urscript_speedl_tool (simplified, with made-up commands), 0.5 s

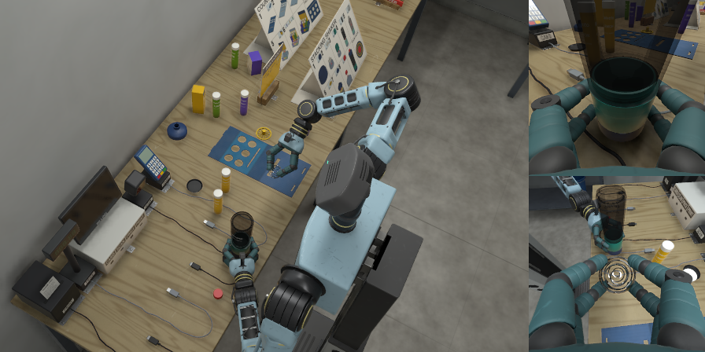R 150 1504 997, -45 58 -68, -83 0 55, 22, tips 19 -18 131, 19 20 130, -19 20 130, -19 -19 131. L 37 1695 814, -12 26 96, 99 0 13, 58, tips 19 43 130, 19 -31 131, -19 -31 131, -19 44 131. Base. Camera 1737, 6 84 54, 100 -7 0

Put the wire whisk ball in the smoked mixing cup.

right: speedl(in_tool([0.000, -0.001, 0.000, 0.00, 0.00, 0.00]), a=5)
right: rq_move(238)
right: set_thumb([0.000, -0.006, 0.002])
right: set_index([0.002, 0.011, 0.005])
right: set_middle([0.002, 0.011, 0.005])
right: set_ring([0.002, -0.011, 0.002])
left: speedl(in_tool([0.000, 0.000, 0.000, 0.00, 0.00, 0.00]), a=5)
left: rq_move(157)
left: set_thumb([0.000, 0.000, 0.000])
left: set_index([0.000, 0.000, 0.000])
left: set_middle([0.000, 0.000, 0.000])
left: set_ring([0.000, 0.002, 0.002])
set_base([0.000, 0.000, 0.000])
